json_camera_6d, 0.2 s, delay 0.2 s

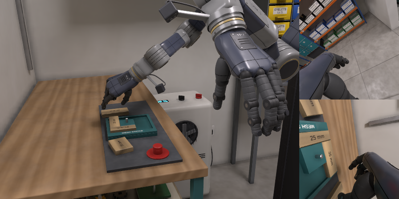R -129 18 1009, -32 61 73, -83 19 -52, 41, tips 15 8 124, 15 85 125, 7 43 74, -9 39 64, -21 38 58. L 147 25 472, 4 94 33, -33 -30 90, 96, tips 15 12 123, 21 -106 124, 4 -106 125, -13 -107 122, -28 -104 102. Base. Camera 421, -4 -94 -33
{"right": {"position": [-0.129, 0.018, 1.009], "rotation": [0.454, 0.771, -0.447, -0.832, 0.186, -0.523], "gripper": 0.041, "thumb": [0.015, 0.008, 0.124], "index": [0.015, 0.085, 0.125], "middle": [0.007, 0.043, 0.074], "ring": [-0.009, 0.039, 0.064], "little": [-0.021, 0.038, 0.058]}, "left": {"position": [0.147, 0.025, 0.472], "rotation": [-0.942, 0.142, -0.302, -0.332, -0.297, 0.895], "gripper": 0.096, "thumb": [0.015, 0.012, 0.123], "index": [0.021, -0.106, 0.124], "middle": [0.004, -0.106, 0.125], "ring": [-0.013, -0.107, 0.122], "little": [-0.028, -0.104, 0.102]}, "base": [0.000, 0.000, 0.000]}

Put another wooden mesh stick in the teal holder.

{"right": {"position": [-0.130, 0.006, 1.040], "rotation": [0.702, 0.682, -0.205, -0.508, 0.277, -0.816], "gripper": 0.041, "thumb": [0.015, 0.008, 0.124], "index": [0.015, 0.086, 0.125], "middle": [0.007, 0.044, 0.074], "ring": [-0.010, 0.040, 0.065], "little": [-0.021, 0.039, 0.059]}, "left": {"position": [0.146, 0.026, 0.472], "rotation": [-0.942, 0.143, -0.302, -0.332, -0.297, 0.895], "gripper": 0.096, "thumb": [0.015, 0.012, 0.123], "index": [0.021, -0.106, 0.124], "middle": [0.004, -0.106, 0.125], "ring": [-0.013, -0.107, 0.122], "little": [-0.028, -0.104, 0.102]}, "base": [0.000, 0.000, 0.000]}
